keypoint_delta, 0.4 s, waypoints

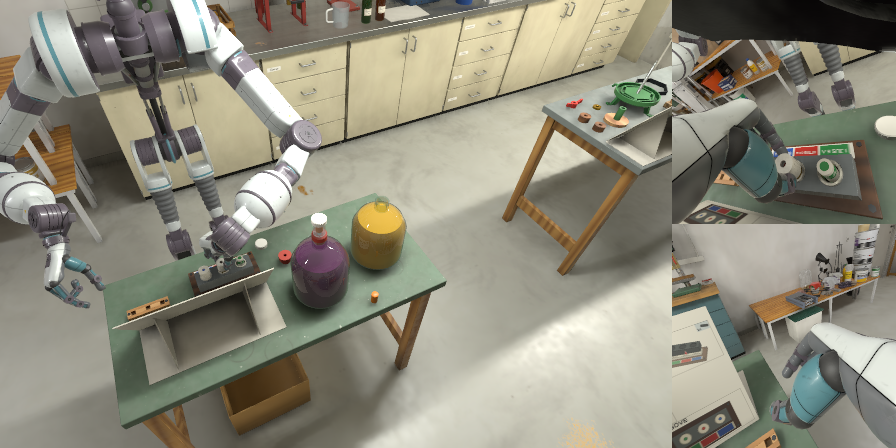R -698 1021 655, 63 75 -20, -30 0 -95, 24, tips 21 27 153, 22 89 155, 8 54 93. L -368 1085 825, -1 100 -1, 82 0 -58, 15, tips 21 -32 153, 24 -80 155, 9 -56 79. Base. Camera 1185, 1 74 68, 100 -1 0

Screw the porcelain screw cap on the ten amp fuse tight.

R500500500501500505499500496t500499500i500500500m500500500 L500499498485501508519501500t501486496i502517495m500500500 B500500500
